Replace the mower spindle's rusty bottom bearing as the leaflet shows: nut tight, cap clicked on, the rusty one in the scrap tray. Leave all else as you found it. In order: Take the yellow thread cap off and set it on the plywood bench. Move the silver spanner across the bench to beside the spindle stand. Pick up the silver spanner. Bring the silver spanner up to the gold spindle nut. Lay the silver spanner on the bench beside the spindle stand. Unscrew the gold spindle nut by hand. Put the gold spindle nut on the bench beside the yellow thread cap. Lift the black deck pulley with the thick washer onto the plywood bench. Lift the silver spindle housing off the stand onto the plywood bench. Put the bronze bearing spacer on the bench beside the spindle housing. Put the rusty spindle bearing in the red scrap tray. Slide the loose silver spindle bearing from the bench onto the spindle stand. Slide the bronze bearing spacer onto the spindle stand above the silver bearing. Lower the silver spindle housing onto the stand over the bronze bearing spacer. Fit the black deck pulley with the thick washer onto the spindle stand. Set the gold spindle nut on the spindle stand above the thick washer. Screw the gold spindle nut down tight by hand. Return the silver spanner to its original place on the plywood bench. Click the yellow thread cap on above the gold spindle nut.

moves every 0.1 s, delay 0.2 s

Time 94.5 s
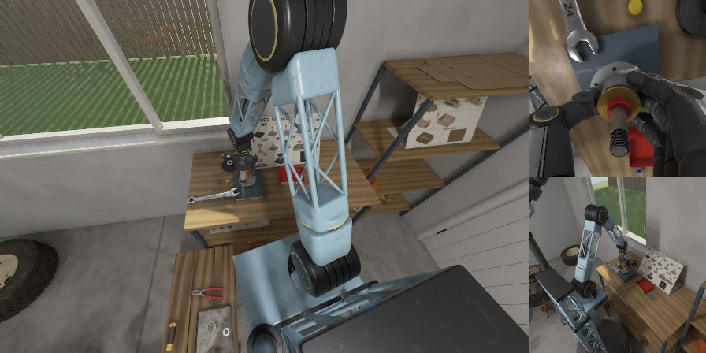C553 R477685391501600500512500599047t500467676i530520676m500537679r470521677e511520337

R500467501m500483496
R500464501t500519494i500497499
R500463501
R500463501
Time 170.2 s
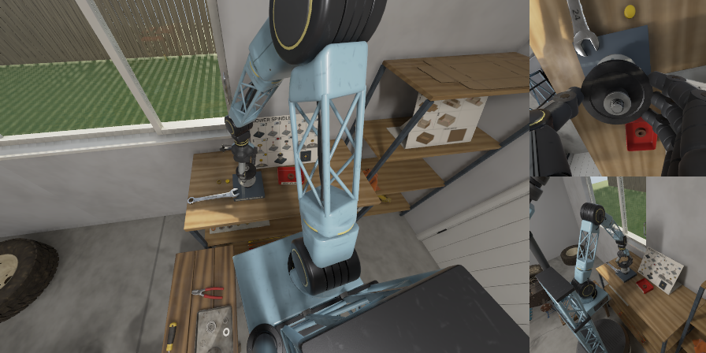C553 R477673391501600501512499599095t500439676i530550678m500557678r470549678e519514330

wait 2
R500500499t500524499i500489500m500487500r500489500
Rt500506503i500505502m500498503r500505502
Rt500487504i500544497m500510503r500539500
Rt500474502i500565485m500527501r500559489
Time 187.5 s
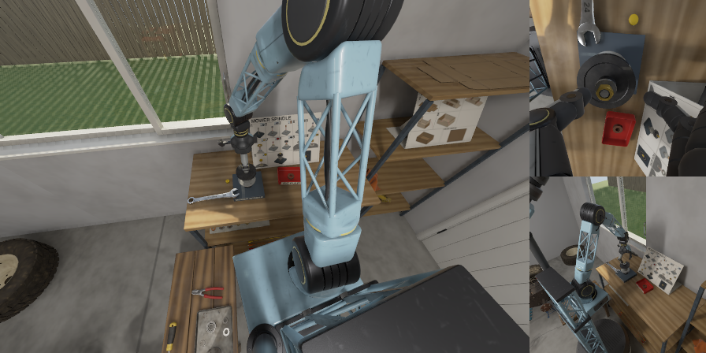C553 R476664396500600500485500599076t500449676i530625657m500549678r470623659e524513329

R500501500500501500500
R499503501
R498503505
R497501510
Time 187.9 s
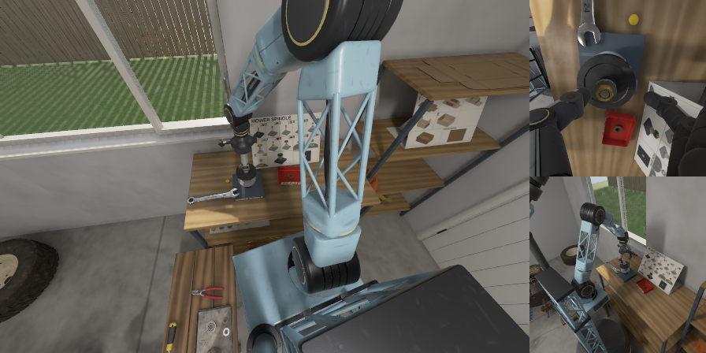C553 R476664396500600500486500599076t500449676i530625657m500549678r470623659e524513329

R491500509
R485500507
R484500510
R489500515t500504500
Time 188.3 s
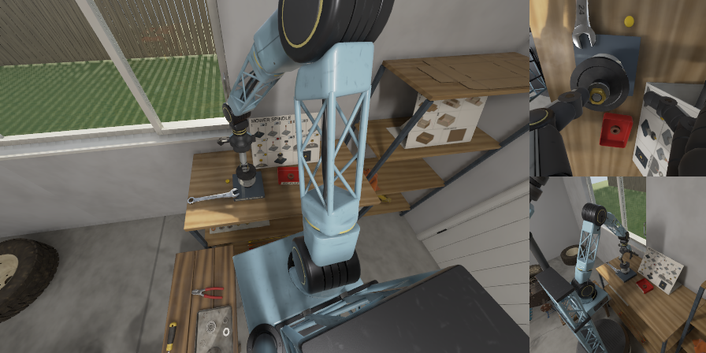C553 R472665399500600500486500599079t500446676i530625657m500549678r470622659e522515333

R497501517
R503501518t500505500
R511501516500500500500
R518501512t500505500
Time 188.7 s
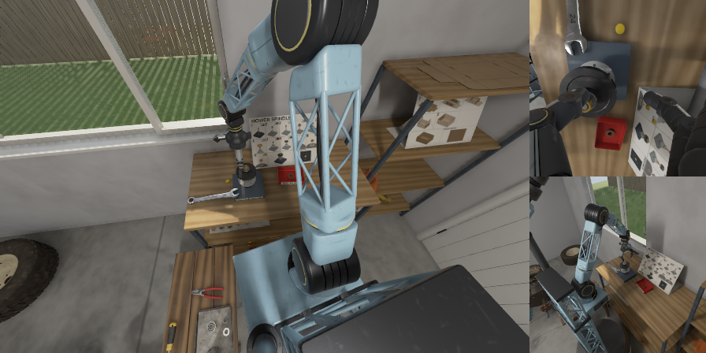C553 R470665405500600500487500599078t500448676i530625657m500549678r470622659e520518337

R523501504
R522500497t500498500
R517500490t500496500
R512500485t500495500
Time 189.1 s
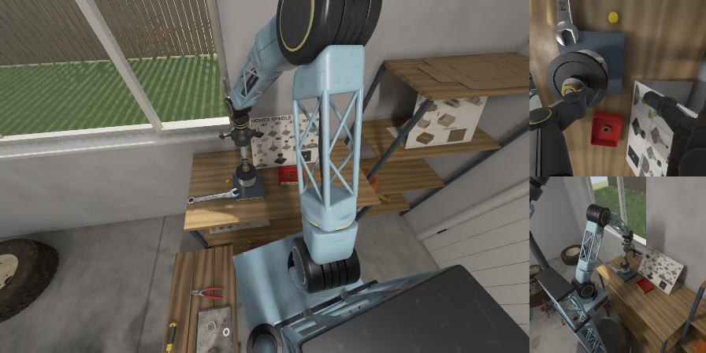C553 R476665408500600500487500599070t500455676i530625657m500549678r470622659e522518338

R505500481t500492500
R497500480t500490500
R488501483t500489501
R482502487t500489501e496500499
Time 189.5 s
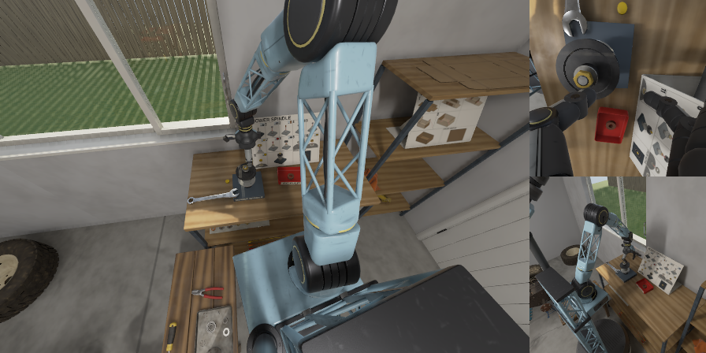C553 R480665403500600500486500599069t500456675i530625657m500549678r470622659e524515334

R479502495
R481502502
R485500509t500501500
R489500513t500503500
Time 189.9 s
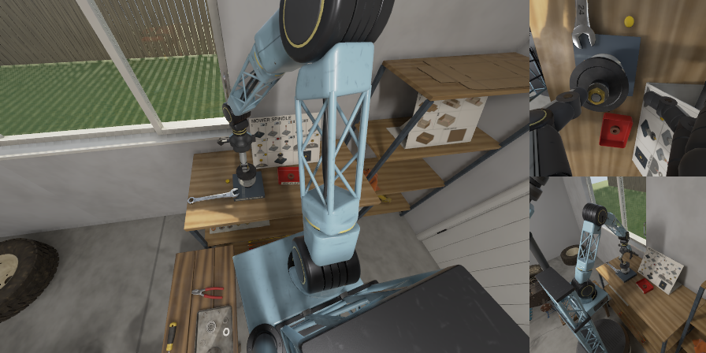C553 R472665400501600500487500599082t500444676i530625657m500549678r470622659e522515333

R496500516t500505500
R503501517t500506500
R511500515t500506500
R518500511t500506500
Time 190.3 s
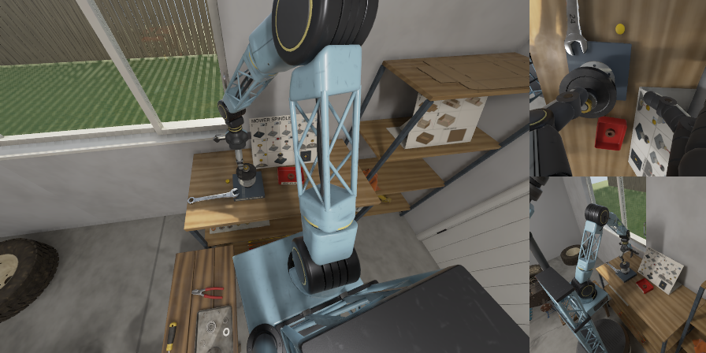C553 R469665405501600499487501599080t500445676i530625657m500549678r470622659e521517337

R524501505t500504500
R524502498
R517501490t500497500
R511500484
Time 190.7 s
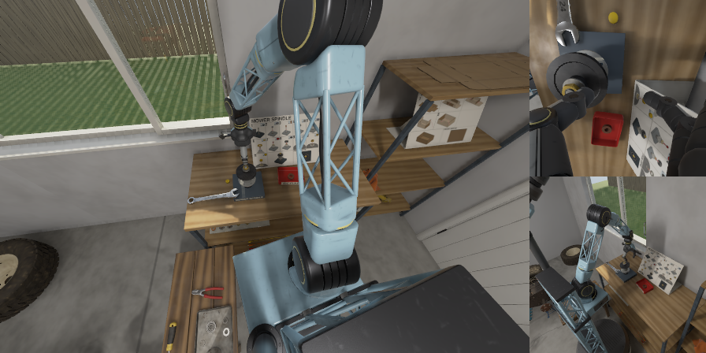C553 R477665408500600500488500599071t500455675i530625657m500549678r470622659e523518338

R505500481t500492501
R497500480t500490501
R488501483t500489501
R482501487t500489501
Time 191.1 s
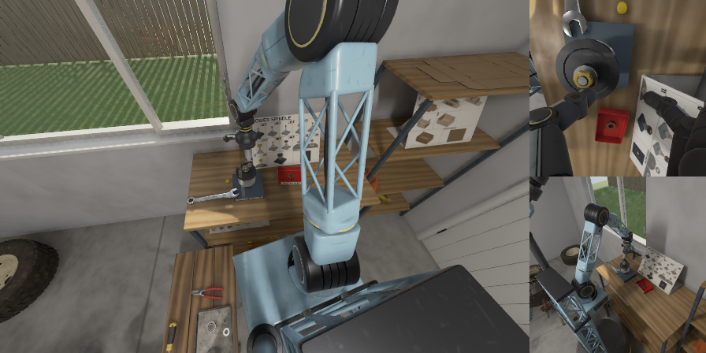C553 R480665402501600500486500599070t500455675i530625657m500549678r470622659e525515333

R478502494
R480502501
R485501509
R490500513t500503500
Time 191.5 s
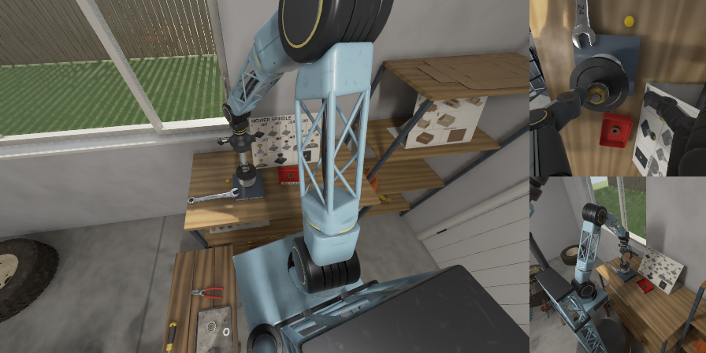C553 R473665399501600500486500599081t500444676i530625657m500549678r470622659e523515333

R496500516t500505500
R503500518t500507499
R511500516t500508499
R518501512t500508499
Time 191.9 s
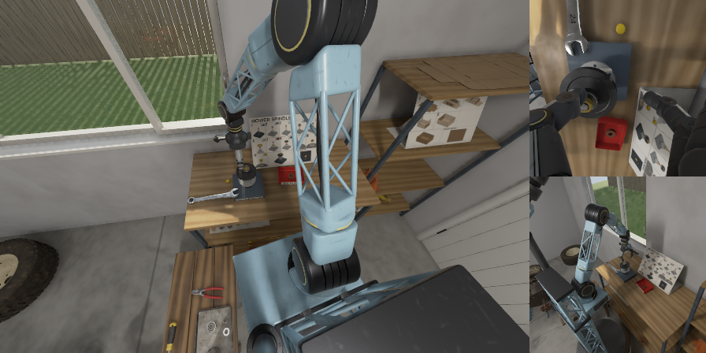C553 R469665404501600499487501599082t500443676i530625657m500549678r470622659e520517337

R524502505
R524502497t500501501
R517500490t500498501
R511500485t500496501
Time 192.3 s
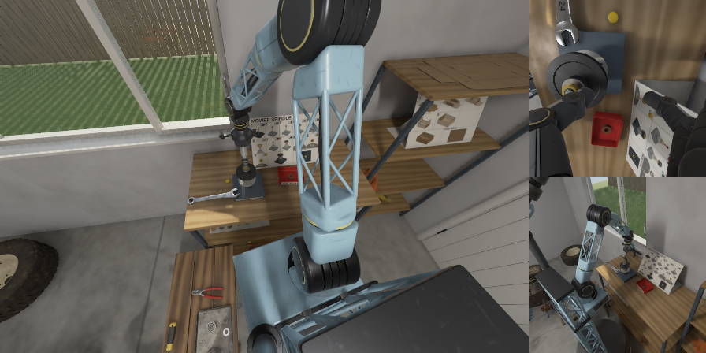C553 R477665408500600500487501599070t500455675i530625657m500549678r470622659e523518337

R504500482t500492501
R497500479t500490501
R489500482t500488501
R483502486t500487501
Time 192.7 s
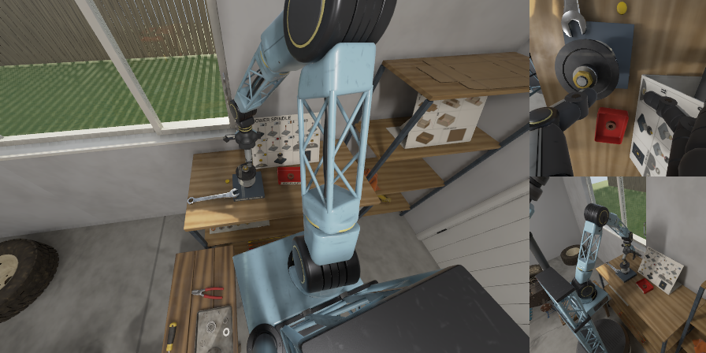C553 R480665402501600500486500599068t500457675i530625657m500549678r470622659e524515333

R486503492t500491501
hold
Rt500499500
Rt500503500
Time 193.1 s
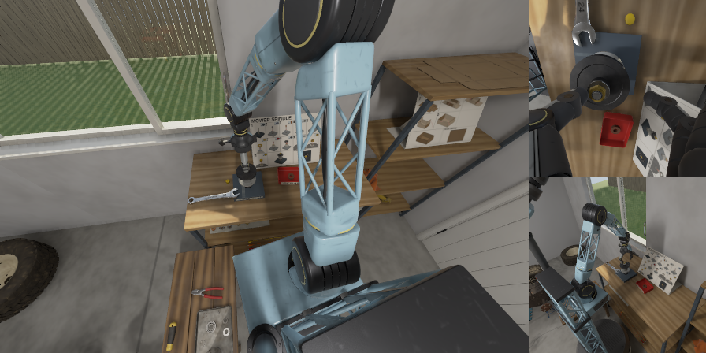C553 R475665399501600500487500599081t500444676i530625657m500549678r470622659e523515332

Rt500505499
R498500501
R491500503t500505500
R485500506
R484500511t500505500
